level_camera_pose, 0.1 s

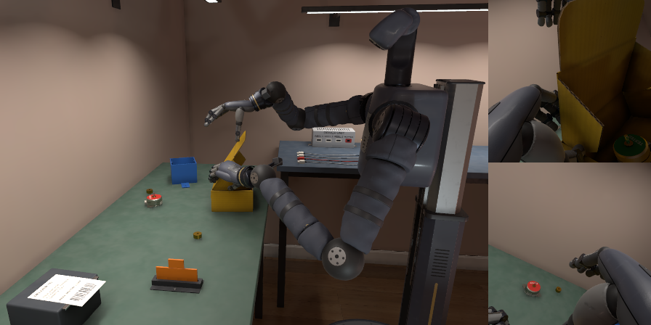R -75 235 1184, -44 89 -14, -89 -41 17, 96, tips 15 -12 123, 21 104 125, 3 106 125, -13 107 122, -29 104 102. L -63 398 1118, -29 74 60, 66 61 -43, 42, tips 16 -25 123, 21 -85 125, 4 -79 125, -12 -74 121, -28 -76 109. Base. Camera 501, 0 28 96, 100 0 0
R481559546456589486411459517096t500500500i500500500m500500500r500500500l500500500 L484600529471574560566561457042t500500500i500500500m500500500r500500500l500500500 B500500500

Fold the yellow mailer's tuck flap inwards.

R488563546455588484411457515096i500502500l500500501 L485600530471575559567560456042t500501500
